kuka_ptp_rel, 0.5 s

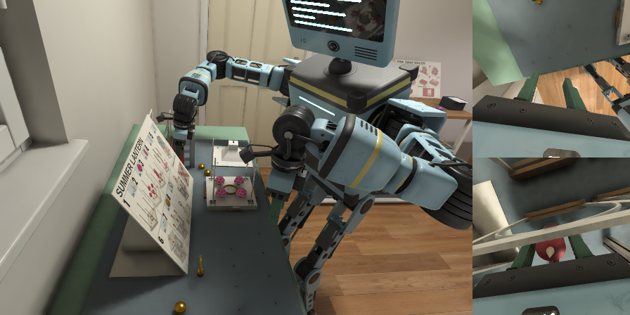R joints 119 50 -113 99 -95 70 -107, 527 -299 931, 13 -5 -99, -38 -92 0, 59. L joints 118 52 -83 102 98 -102 2, 483 280 1093, 0 0 -100, -76 -65 0, 47. Torso joints 460. Base. Camera 827 648 1514, -45 -73 -51, -88 47 8

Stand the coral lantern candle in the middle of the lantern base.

R: PTP_REL {A1 -0.28, A2 -0.21, A3 0.00, A4 -0.30, A5 -0.14, A6 -0.19, A7 -0.03}
R: GRIP(31.5)
L: PTP_REL {A1 -0.02, A2 -0.01, A3 -0.01, A4 -0.05, A5 -0.01, A6 0.01, A7 -0.04}
